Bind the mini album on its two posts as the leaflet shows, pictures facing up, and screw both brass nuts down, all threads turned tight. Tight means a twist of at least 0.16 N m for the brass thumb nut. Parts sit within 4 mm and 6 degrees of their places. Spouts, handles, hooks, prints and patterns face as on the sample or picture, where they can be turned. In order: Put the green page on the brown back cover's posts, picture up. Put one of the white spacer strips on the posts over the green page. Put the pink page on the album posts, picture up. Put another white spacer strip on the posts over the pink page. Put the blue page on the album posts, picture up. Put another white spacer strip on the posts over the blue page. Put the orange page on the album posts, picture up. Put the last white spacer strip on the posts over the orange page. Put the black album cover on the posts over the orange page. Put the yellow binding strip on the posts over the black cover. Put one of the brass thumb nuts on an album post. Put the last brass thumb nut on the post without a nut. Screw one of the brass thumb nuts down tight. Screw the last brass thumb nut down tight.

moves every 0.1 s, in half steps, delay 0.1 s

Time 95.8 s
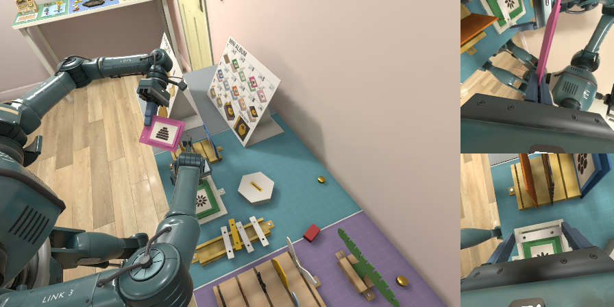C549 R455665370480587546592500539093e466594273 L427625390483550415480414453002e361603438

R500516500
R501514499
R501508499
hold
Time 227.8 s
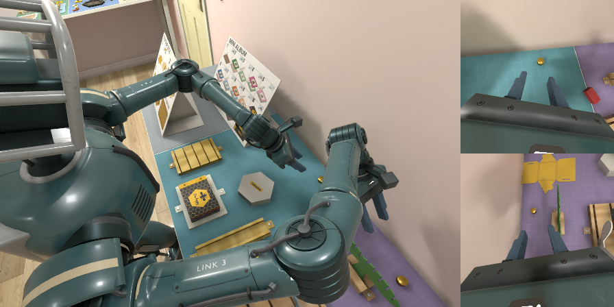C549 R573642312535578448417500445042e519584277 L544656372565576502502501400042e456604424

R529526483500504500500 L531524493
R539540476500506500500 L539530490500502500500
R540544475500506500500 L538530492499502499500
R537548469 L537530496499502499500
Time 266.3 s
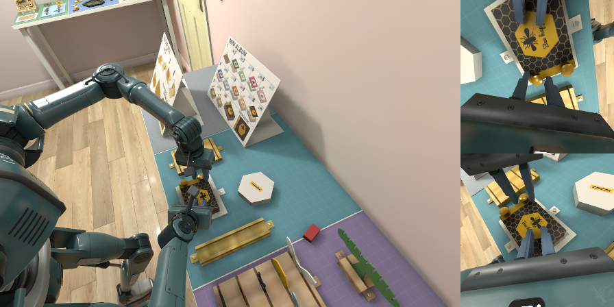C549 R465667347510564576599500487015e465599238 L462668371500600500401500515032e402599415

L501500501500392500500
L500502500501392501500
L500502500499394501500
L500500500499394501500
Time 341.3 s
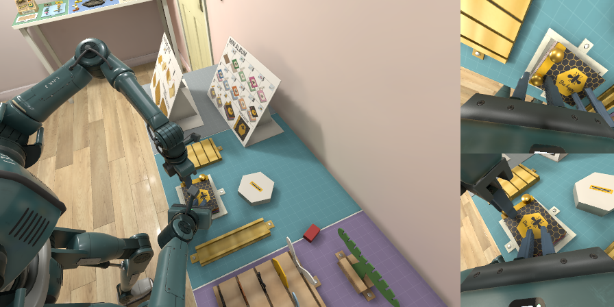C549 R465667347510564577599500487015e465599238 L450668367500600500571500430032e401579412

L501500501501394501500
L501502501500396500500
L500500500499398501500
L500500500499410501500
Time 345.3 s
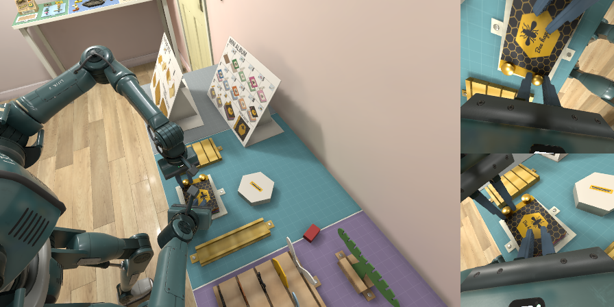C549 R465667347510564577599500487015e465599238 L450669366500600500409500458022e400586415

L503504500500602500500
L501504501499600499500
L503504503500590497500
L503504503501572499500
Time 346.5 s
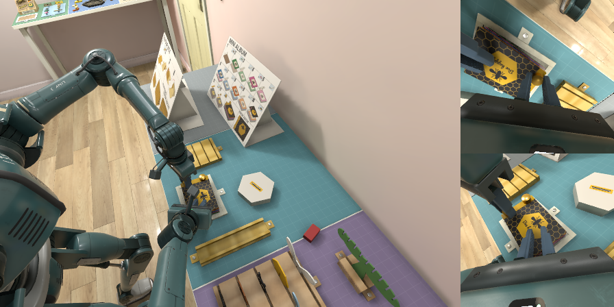C549 R465667347510564577599500487015e465599238 L450669366500600500442500581022e400588416

L501504501500568500500
L501504501500528500500
hold
hold
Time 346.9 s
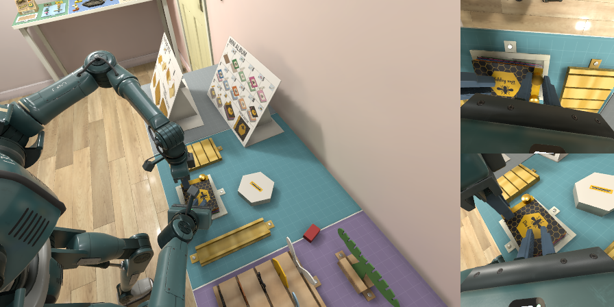C549 R465666347510564577599500487015e465599238 L450669366500600500478500598022e399590417

L501504501501546499500e501500499
L501504501501592499500
L499504501501612499500
L499504501501606501500e500502500
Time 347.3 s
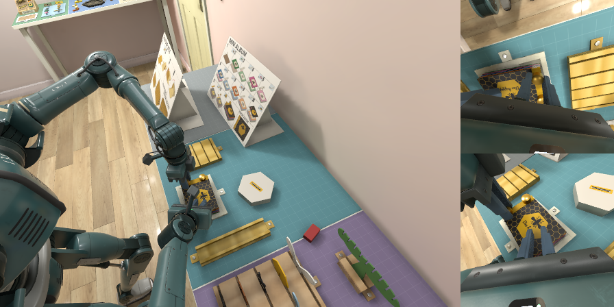C549 R465666347510563577599500487015e465599238 L451669366500600500520500598022e399590417

L500504503501568501500
hold
L500504503500506500500
hold
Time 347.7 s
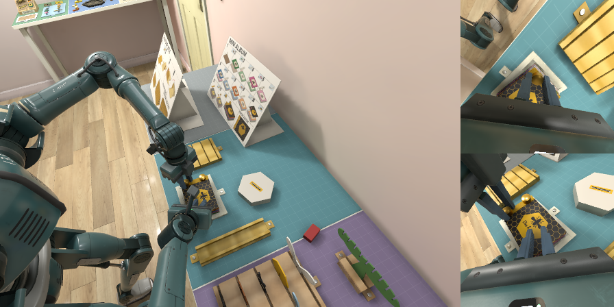C549 R465666347510563577599500487015e465599238 L451669366500600500556500583022e399591417

hold
L500504503500500500510
hold
L500502503
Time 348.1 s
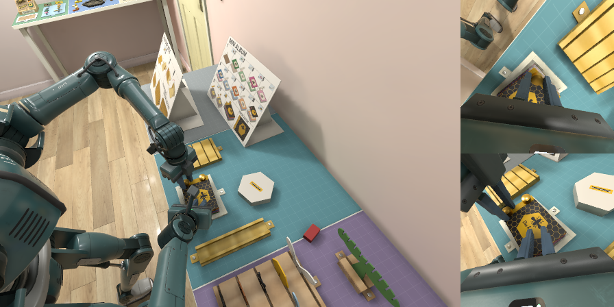C549 R465666347510563577599500487015e465599238 L450669366500600500557500582029e399591417

hold
L500500500501498501500
L500498500501486501500
L501498499500466500500
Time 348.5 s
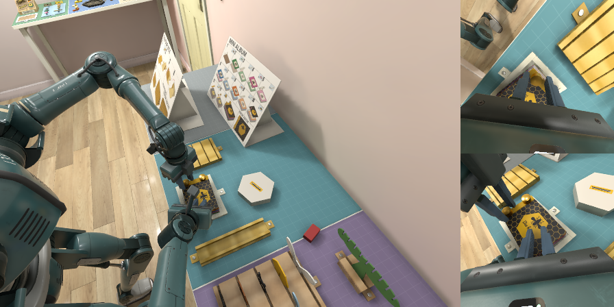C549 R465666347510564577599500487015e465599238 L450669367500600500555500583032e399591417

L500498500500434500500
L500500500500406500500
L501500501499392501500
L501502501499390501500e501488496
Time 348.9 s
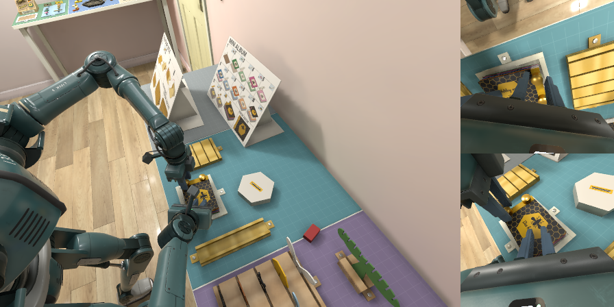C549 R465666347510564577599500487015e465599238 L450669366500600500505500600032e399590417

L500502500499388501500
L501500499500388500500
L500500500500390500500
L500500500499390501500
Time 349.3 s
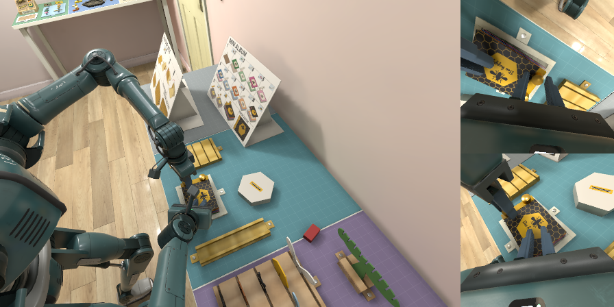C549 R465666347510563577599500487015e465599238 L450669366500600500430500572032e400588416

L500500500499390501500
L501500501499390501500e503486494
L503500500500406500500
L500500500500424500500
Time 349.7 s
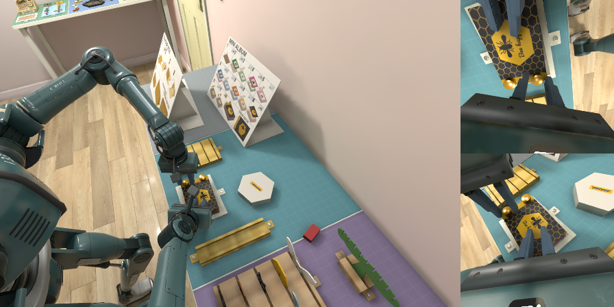C549 R465666347510564577599500487015e465599238 L450668367500600500400500500032e400587416

L500502500500456500500
hold
L503500500500498500500
L500500500
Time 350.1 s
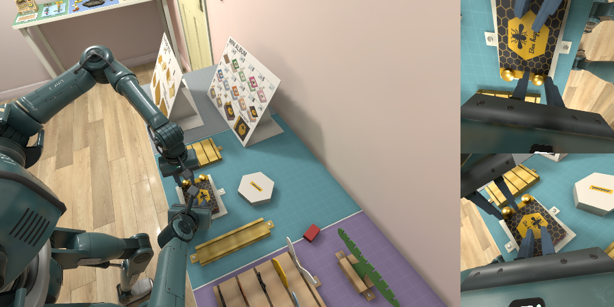C549 R465666347510563577599500487015e465599238 L450669367500600500404500474032e400585415

hold
L500502500500500500484
hold
L500500500499504501500
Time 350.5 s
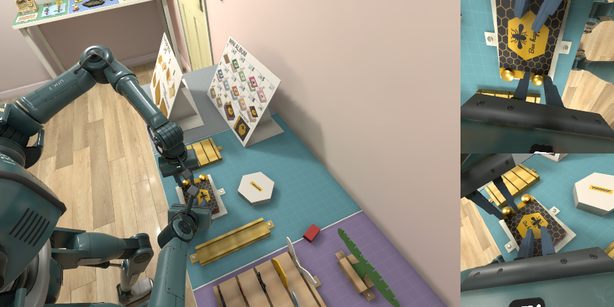C549 R465666347510564577599500487015e465599238 L450669366500600500404500473025e400585415

L500502500500516500500
L500504500500534500500
L500504500500560500492
L500504500500584500500
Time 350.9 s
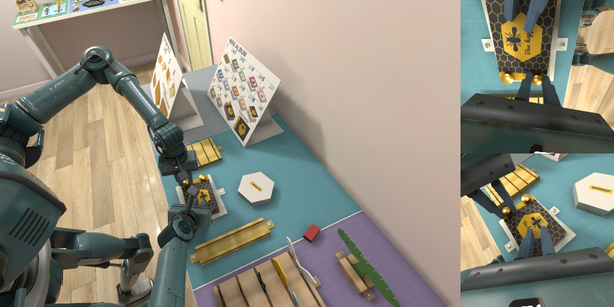C549 R465666347510564577599500487015e465599238 L450669366500600500400500490022e400586415

L500504500501596499500
L501504501501592499500e500502500
L501504501500558500500
hold
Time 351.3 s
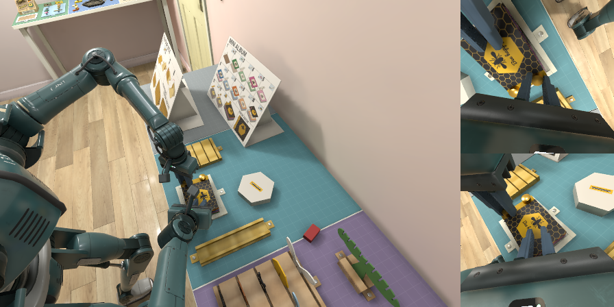C549 R465666347511563577599500487015e465599238 L450669366500600500413500550022e400588416

L500504500500506500500
hold
L500504500500510500500
L500504500500546500500
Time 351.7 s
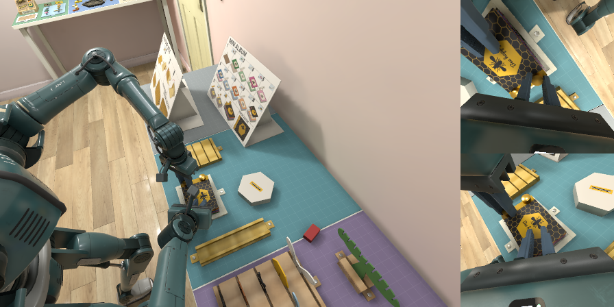C549 R465666347510563577599500487015e465599238 L450669366500600500416500554022e400587416

L501502501500586500500
L501502501500608500500
L500502500501606499500
L500502500501566499500
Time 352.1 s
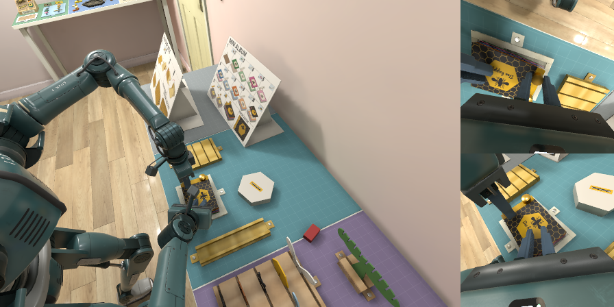C549 R465666347510563577599500487015e465599238 L450669366500600500461500592022e399589416

L499502501500526500500
hold
hold
L500502500500546500500e501496499
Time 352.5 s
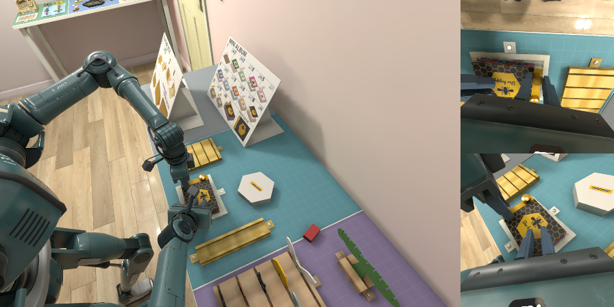C549 R465666347510563577599500487015e465599238 L450669366500600500480500598022e399590417

L500502500500592500500
L501502501501612499500
L501502501501604499500
L499502501500566500500
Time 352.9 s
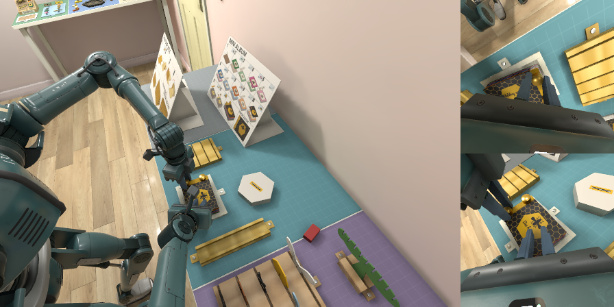C549 R465666347510563577599500487015e465599238 L450669366500600500539500592022e399591417

L501502501500528500500
L501502501
hold
L501502501500500500512
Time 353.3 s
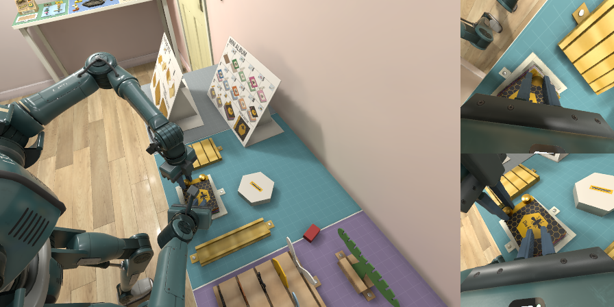C549 R465666347511563577599500487015e465599238 L450669366500600500557500582022e399591417

hold
hold
hold
L500498500
L500486500
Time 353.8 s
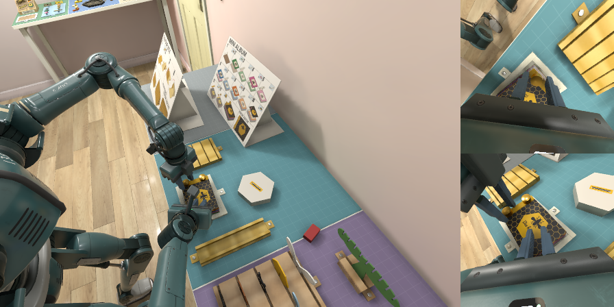C549 R465666347510563577599500487015e465599238 L450669367500600500557500582034e399591417

L500470500
L500456500e494474500
R500506497 L500448500500500500540e492468500
R500492497 L497442509500492500540e485464505
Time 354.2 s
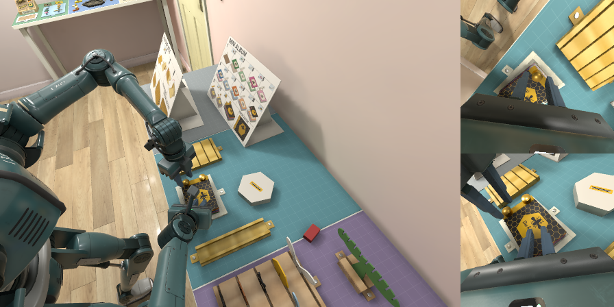C549 R465666347510563577599500487015e465599238 L450663366500600500557500582034e398588418

R498476496499500501540 L492440520500484500540e478470512
R497460489500500500540 L488436530500478500533e469470518
R498456476500500500540 L484436537499476501500
R494450456499500501534 L482440543499474501500
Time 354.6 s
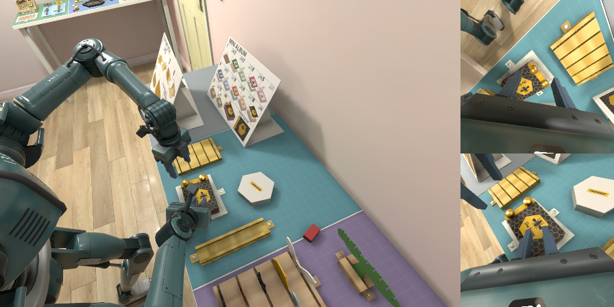C549 R464662346510564576599500487026e464594237 L449650370500600500548500588065e393581420

R494442442 L479448549501472501500
R492444441500500500500e464452436 L479458546501474501500
R493450446e464476433 L484468537500480500500
R494462456e468494443 L492482520500490500500
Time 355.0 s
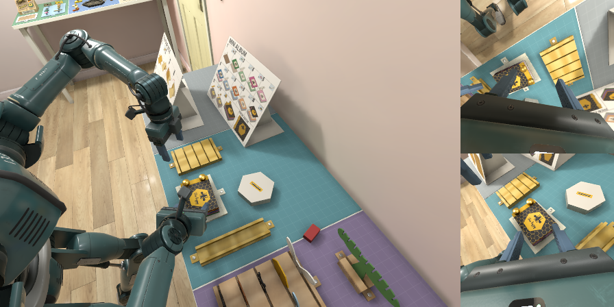C549 R463650335510564576599500487060e458583225 L444639380500600500530500595080e384577425

R495472470e476502458 L499494507
R498486485
hold
R500500500
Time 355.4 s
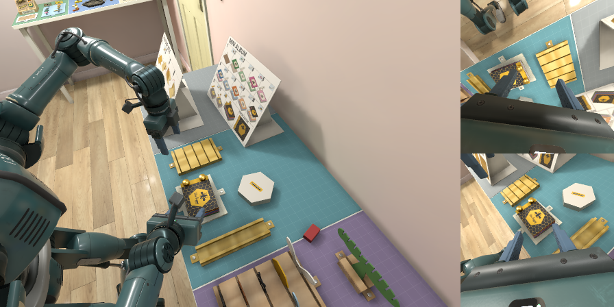C549 R462644328510564576599500487060e453582216 L443636383500600500526500597080e382576426

hold
hold
hold
hold
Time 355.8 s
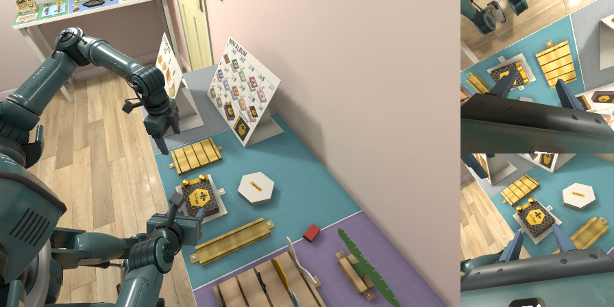C549 R462644328510564576599500487060e453582216 L444636383500600500526500597080e382576426

hold
hold
hold
hold
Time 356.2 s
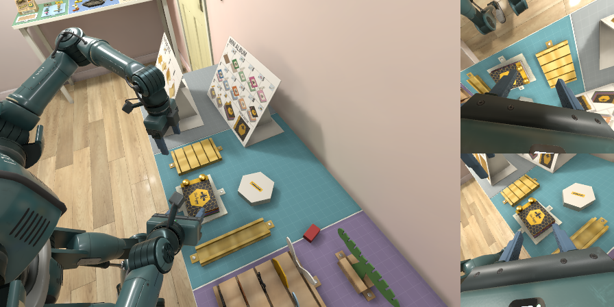C549 R462644328510564576599500487060e453582216 L444637383500600500526500597080e382576426

done
